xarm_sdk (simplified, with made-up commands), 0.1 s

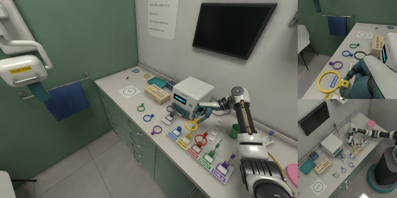R 499 -277 167, -37 48 -80, 76 64 4, 4, tips 16 32 124, 16 60 125, 7 44 66, -10 41 59, -21 40 54. Base. Camera 78 -7 669, 77 -2 -64, -3 -100 0
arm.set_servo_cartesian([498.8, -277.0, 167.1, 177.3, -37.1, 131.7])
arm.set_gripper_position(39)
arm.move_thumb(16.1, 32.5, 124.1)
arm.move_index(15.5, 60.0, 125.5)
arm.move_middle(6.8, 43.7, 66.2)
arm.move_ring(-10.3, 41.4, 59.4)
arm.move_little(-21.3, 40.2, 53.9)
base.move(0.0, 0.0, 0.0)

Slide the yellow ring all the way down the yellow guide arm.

arm.set_servo_cartesian([498.4, -277.1, 160.8, 177.3, -37.1, 131.7])
arm.set_gripper_position(0)
arm.move_thumb(16.2, 36.9, 123.0)
arm.move_index(15.7, 55.3, 124.2)
arm.move_middle(6.8, 43.8, 66.4)
arm.move_ring(-10.4, 41.4, 59.4)
arm.move_little(-20.9, 40.2, 54.0)
